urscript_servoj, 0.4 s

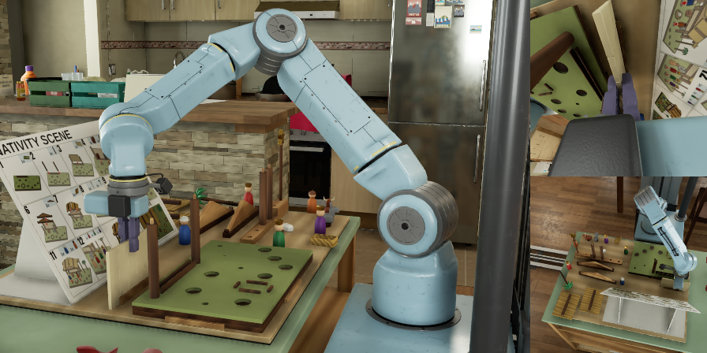R joints 16 40 54 102 -56 67 -56, 528 171 103, 0 1 -100, 100 0 0, 5. Torso joints 533. Base. Camera 4 1089 446, 29 -93 -21, -96 -30 0
servoj([0.2793, 0.6899, 0.9362, 1.7887, -0.9687, 1.1778, -0.9757])
rq_move(237)
set_torso([0.533])
set_base([0.000, 0.000, 0.0000])

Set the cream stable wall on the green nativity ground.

servoj([0.3002, 0.6637, 0.9582, 1.7762, -0.9542, 1.2175, -1.0130])
rq_move(255)
